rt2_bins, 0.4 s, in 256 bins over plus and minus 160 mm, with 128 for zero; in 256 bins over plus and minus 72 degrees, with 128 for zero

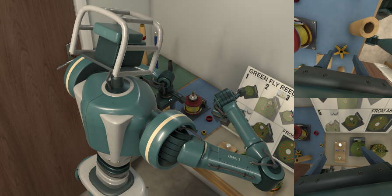R 435 -153 202, 40 8 -91, 26 -97 3, 110. L 394 181 49, -1 0 -100, -100 -1 1, 64. Base. Camera -523 -843 1336, 47 60 -65, 76 -65 -4

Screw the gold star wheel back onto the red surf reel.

0 128 128 128 128 128 128 1 129 129 110 128 128 124 107 128 128 128
